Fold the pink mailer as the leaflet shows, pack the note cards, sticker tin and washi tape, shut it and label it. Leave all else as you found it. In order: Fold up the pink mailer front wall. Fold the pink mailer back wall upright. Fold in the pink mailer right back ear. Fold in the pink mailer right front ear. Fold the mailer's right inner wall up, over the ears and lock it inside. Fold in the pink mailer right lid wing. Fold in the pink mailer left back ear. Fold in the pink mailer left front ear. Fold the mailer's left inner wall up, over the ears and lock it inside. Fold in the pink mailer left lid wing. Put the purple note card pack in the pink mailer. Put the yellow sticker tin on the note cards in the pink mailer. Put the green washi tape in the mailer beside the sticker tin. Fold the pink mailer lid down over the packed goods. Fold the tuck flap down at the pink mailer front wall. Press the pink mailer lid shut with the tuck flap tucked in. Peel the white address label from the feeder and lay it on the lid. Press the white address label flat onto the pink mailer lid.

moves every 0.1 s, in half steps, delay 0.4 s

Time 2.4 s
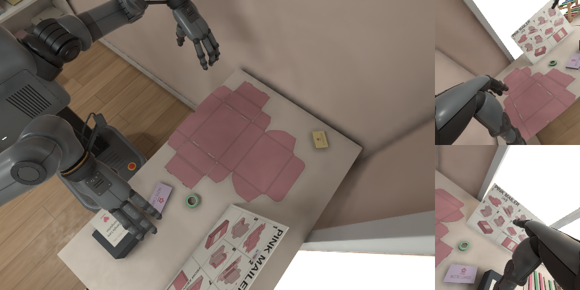C567 R448644279501600500573500431096t515474616i533639601m506653601r478644597e354610251 L483643385499600500427499569096t517513622i529394623m506393625r482393621e422657450

R500462500e500460500 L500460500e500460500
R498460501e500460500 L500460500e500460500
R498460501e500462500 L499462498e500462500
R499464498e499464498 L499464498e498464501
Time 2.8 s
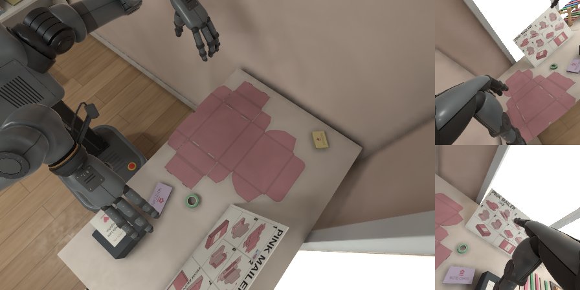C567 R449635279501600500573499431096t515473616i533643597m506653601r478644597e354601251 L483634385499600500427499569096t517513622i529394623m506393625r482393621e422648450

R499464498e500462500 L500464500e498464501
R500466500e500464500 L500466500e498464501
R500476500e501468497 L500476500e494470501
R500490500 L498488501
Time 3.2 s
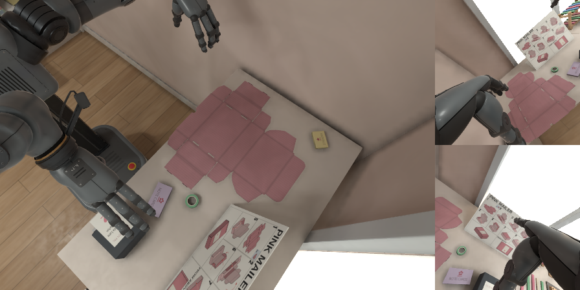C567 R448626279501600500573499431096t515473615i533643596m506653601r478644597e354593251 L483626385499600500427499569096t517513622i529394623m506393625r482393621e422639450

hold
R500500500
L502498499
hold
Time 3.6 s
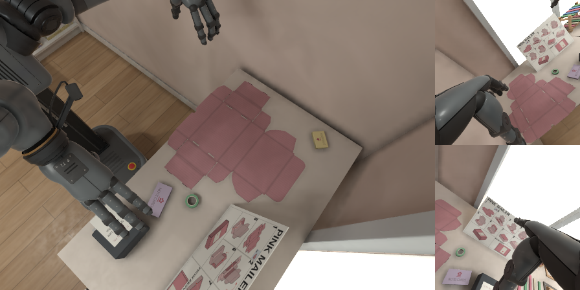C567 R448621279501600500573499431096t515473615i533643596m506653601r478644597e354586250 L483620385499600500427499569096t517513622i529394623m506393625r482393621e421633450

Rm500497503r500498502
Rt500497498m500487513r501487512
Rm500486513r501486512
Rm500485512r502486511
Rm500484510r502485510
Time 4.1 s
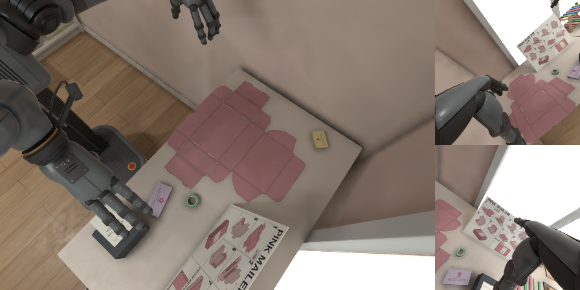C567 R448621279501600500573500431096t515473615i533644596m506653601r478644597e354586250 L483620385499600500427499569096t517513622i529394623m506393625r482393621e421633450

Rm500483509r502484509
Rm500483508r502484508
Rm500482507r502483506
Rm500482505r502483505
